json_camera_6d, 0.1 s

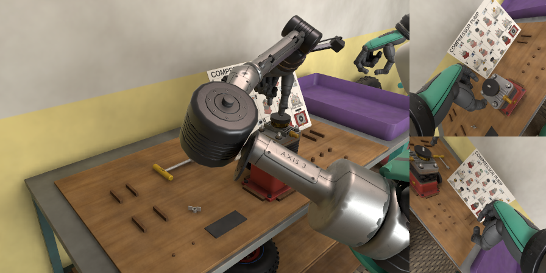R 497 -184 1003, -1 89 46, -88 -23 42, 6, tips 17 32 106, 18 62 108, 6 44 74, -10 40 66, -21 39 59. L 181 -80 858, -1 89 46, 25 44 -86, 34, tips 15 -13 124, 15 -80 125, 6 -44 74, -10 -40 66, -21 -39 60. Base. Camera 578, 1 -89 -46
{"right": {"position": [0.497, -0.184, 1.003], "rotation": [-0.483, 0.394, -0.782, -0.876, -0.230, 0.425], "gripper": 0.006, "thumb": [0.017, 0.032, 0.106], "index": [0.018, 0.062, 0.108], "middle": [0.006, 0.044, 0.074], "ring": [-0.010, 0.040, 0.066], "little": [-0.021, 0.039, 0.059]}, "left": {"position": [0.181, -0.080, 0.858], "rotation": [0.968, -0.104, 0.229, 0.251, 0.444, -0.860], "gripper": 0.034, "thumb": [0.015, -0.013, 0.124], "index": [0.015, -0.080, 0.125], "middle": [0.006, -0.044, 0.074], "ring": [-0.010, -0.040, 0.066], "little": [-0.021, -0.039, 0.060]}, "base": [0.000, 0.000, 0.000]}

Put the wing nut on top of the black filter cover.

{"right": {"position": [0.497, -0.183, 1.003], "rotation": [-0.483, 0.394, -0.782, -0.876, -0.230, 0.425], "gripper": 0.006, "thumb": [0.018, 0.032, 0.107], "index": [0.018, 0.061, 0.108], "middle": [0.006, 0.044, 0.074], "ring": [-0.010, 0.040, 0.066], "little": [-0.021, 0.039, 0.059]}, "left": {"position": [0.153, -0.051, 0.856], "rotation": [0.917, -0.173, 0.360, 0.399, 0.425, -0.813], "gripper": 0.030, "thumb": [0.015, -0.015, 0.124], "index": [0.015, -0.077, 0.125], "middle": [0.006, -0.044, 0.074], "ring": [-0.010, -0.041, 0.065], "little": [-0.021, -0.039, 0.060]}, "base": [0.000, 0.000, 0.000]}
